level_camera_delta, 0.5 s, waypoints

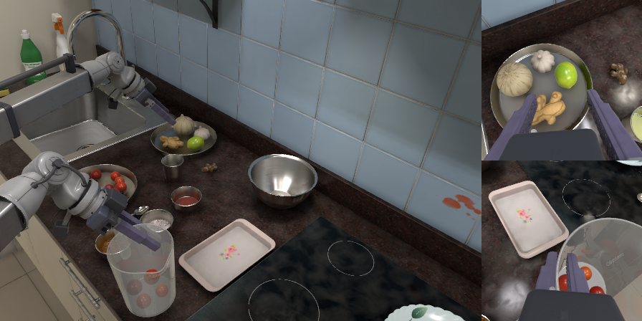R -148 601 563, 70 71 5, 14 -7 -99, 11. L -198 616 1096, 57 77 27, 43 0 -90, 61. Camera 749, 2 58 82, 100 -4 0

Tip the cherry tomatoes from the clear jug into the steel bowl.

R539481578529490495490 L500499500500500500500
